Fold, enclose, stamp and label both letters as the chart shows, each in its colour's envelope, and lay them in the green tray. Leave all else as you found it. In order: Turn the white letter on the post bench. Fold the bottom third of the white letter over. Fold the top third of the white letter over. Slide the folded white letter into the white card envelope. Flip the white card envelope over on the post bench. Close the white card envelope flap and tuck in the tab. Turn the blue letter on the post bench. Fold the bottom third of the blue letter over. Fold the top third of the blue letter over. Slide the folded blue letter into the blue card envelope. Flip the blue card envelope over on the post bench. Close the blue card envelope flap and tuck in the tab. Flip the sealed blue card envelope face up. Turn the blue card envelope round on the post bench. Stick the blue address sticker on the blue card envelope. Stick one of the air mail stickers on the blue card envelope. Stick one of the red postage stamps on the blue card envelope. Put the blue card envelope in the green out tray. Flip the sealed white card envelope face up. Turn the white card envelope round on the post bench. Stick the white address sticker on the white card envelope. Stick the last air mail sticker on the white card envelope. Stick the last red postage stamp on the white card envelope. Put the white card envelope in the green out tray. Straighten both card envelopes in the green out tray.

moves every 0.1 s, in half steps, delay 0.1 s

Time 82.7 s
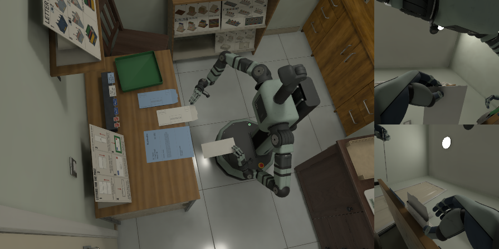C568 R541940471445525420507406466034t513517604i518564605m504562605r489563602e595905544 L607930393433500575500600500000t513460602i520449605m505450605r492464547e670912327

R474498456500500502500t500499500i500499500m500498500e493520477
R474498458t500503500i500498500m500499500e493518479
R479498467t501512498i500493499m500496500e493514481
R484498473t500499500i500499500m500499500e494510485
R492498487t500505500i500497500m500498500e495504491
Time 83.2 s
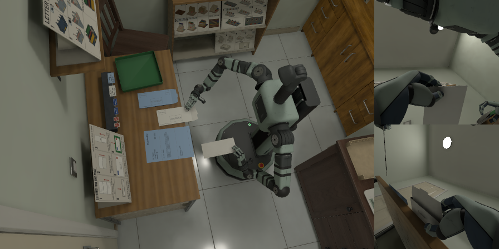C568 R534940460445524420508406466020t514526603i518557604m504559605r489561602e593912536 L607930393433500575500600500000t513460602i520449605m505450605r492464547e670912327

Rt499492502i500503501m500501501
Rt499495501
Rm500501500
Rt500503500i500498500m500497500r500497500
Rt500506500i500495500m500494500r500495500
